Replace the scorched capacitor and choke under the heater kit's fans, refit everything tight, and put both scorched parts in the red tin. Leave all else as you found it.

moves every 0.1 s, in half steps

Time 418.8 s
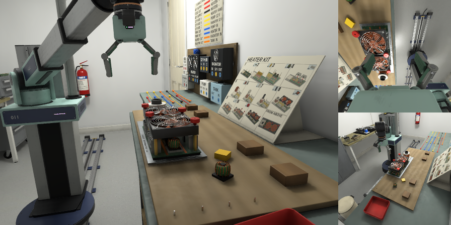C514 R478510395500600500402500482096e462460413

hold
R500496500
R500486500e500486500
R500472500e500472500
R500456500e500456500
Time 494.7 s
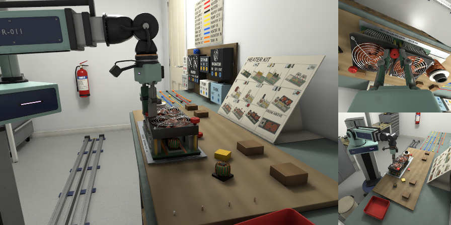C514 R486537417500600500438500578023e461480413

R500500500500346500500
R500500500500340500500
R500500500500338500500
R500500500500338500500
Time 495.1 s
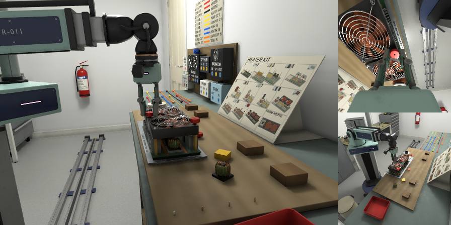C514 R486537417500600500400500502023e461480413

R500500500500336500500
R500500500500336500500
R500500500500336500500
R500500500500338500500
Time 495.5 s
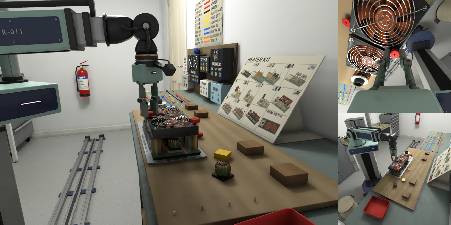C514 R486537417500600500436500423023e461480413

R500500500500338500500
R500500500500338500500
R500500500500336500500
R500500500500336500500
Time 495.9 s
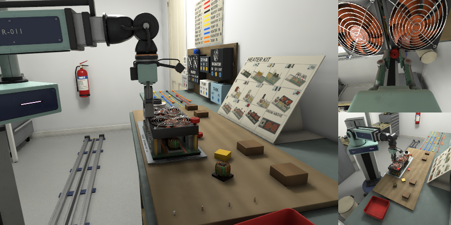C514 R485537417500600500508500400023e461480413

R500500500500336500500
R500500500500336500500
R500500500500338500500
R500500500500338500500
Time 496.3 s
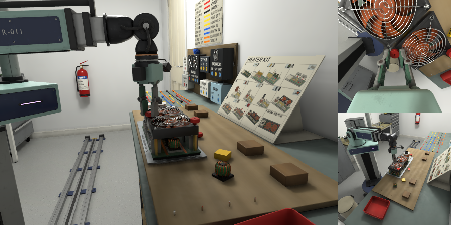C514 R486537417500600500589500454023e461480414

R500500500500338500500
R500500500500336500500
R500500500500336500500
R500500500500336500500
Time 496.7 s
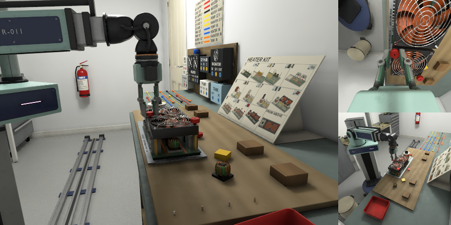C514 R486537417500600500591500541023e461480414

R500500500500336500500
R500500500500338500500
R500500500500346500500
R500500500500386500500
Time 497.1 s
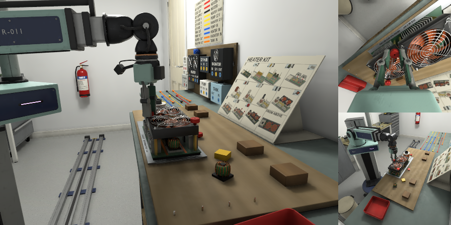C514 R486537417500600500537500593023e461480414

hold
hold
hold
hold
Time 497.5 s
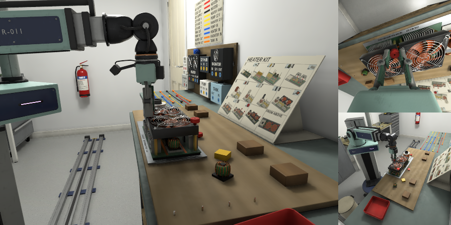C514 R486537417500600500509500600023e461480413

hold
R500500500500548500510
R500500500500598500508
R500500500500640500500
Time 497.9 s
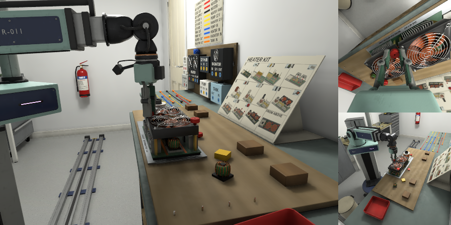C514 R486537417500600500538500593026e461480413

R500500500500656500500
R500500500500660500500
R500500500500662500500
R500500500500662500500
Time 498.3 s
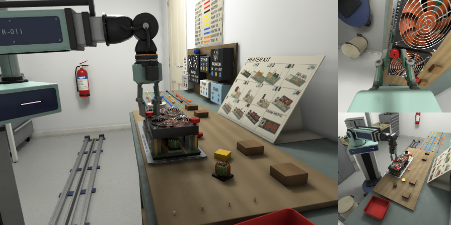C514 R486537417500600500595500530031e461480413

R500500500500662500500
R500500500502662500500
R500500500502664500500
R500500500500664500500
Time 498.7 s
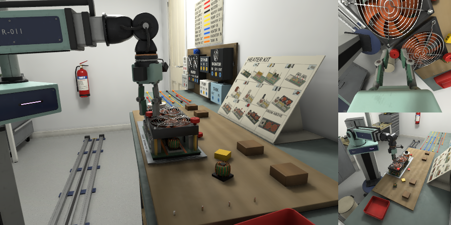C514 R486537417500600500583500444031e461480413

R500500500500664500500
R500500500500662500500
R500500500500662500500
R500500500502662500500
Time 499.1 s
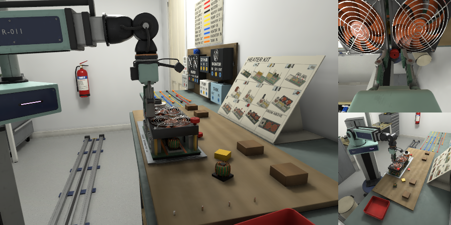C514 R486537417500600500519500402031e461480414

R500500500502664500500
R500500500500664500500
R500500500500664500500
R500500500500662500500
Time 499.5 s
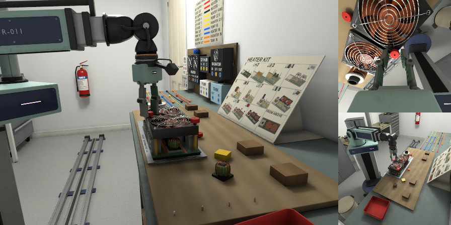C514 R486537417500600500427500432031e461480414

R500500500500662500500
R500500500500662500500
R500500500500664500500
R500500500500664500500
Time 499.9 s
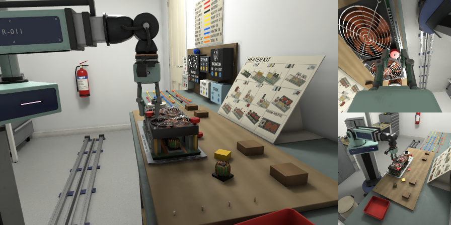C514 R486537417500600500401500514031e461480414

R500500500500664500500
R500500500500662500500
R500500500500646500487
R500500500500564500500
